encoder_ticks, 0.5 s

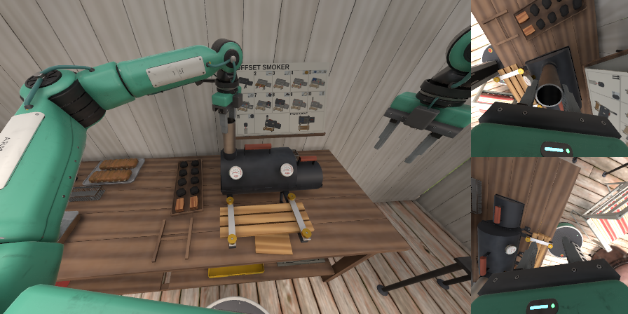R joints 117 65 -88 113 -69 109 -78, 473 -345 436, -1 0 -100, -77 -64 1, 52. L joints 107 24 -90 85 -75 98 -48, 621 82 394, 0 0 -100, 94 -34 0, 47. Torso joints 636. Base. Head 6 41. Camera 140 7 675, 75 8 -66, 10 -99 0
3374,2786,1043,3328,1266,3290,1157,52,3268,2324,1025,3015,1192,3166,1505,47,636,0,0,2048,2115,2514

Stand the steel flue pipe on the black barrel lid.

3374,2786,1043,3329,1266,3290,1157,52,3257,2328,1021,3026,1184,3155,1509,37,636,0,0,2048,2115,2515
